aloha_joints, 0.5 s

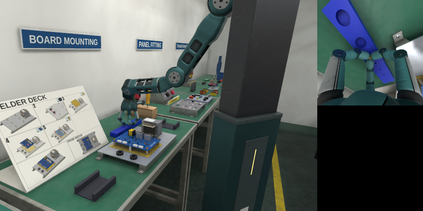R joints -38 22 58 -39 -64 -106, 470 227 821, 0 0 -100, -92 39 0, 6, tips 0 -11 136, 10 6 136, -10 6 136. Torso joints 802. Base. Camera -623 646 1270, 84 -47 -27, -47 -88 6
[-0.665, 0.386, 1.006, -0.679, -1.108, -1.856, 0.04, 0.000, -0.011, 0.136, 0.010, 0.006, 0.136, -0.010, 0.006, 0.136, 0.802, 0.000, 0.000, 0.000]

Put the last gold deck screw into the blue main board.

[-0.665, 0.375, 1.056, -0.667, -1.141, -1.884, 0.02, 0.000, -0.012, 0.136, 0.008, 0.005, 0.134, -0.008, 0.005, 0.135, 0.802, 0.000, 0.000, 0.000]
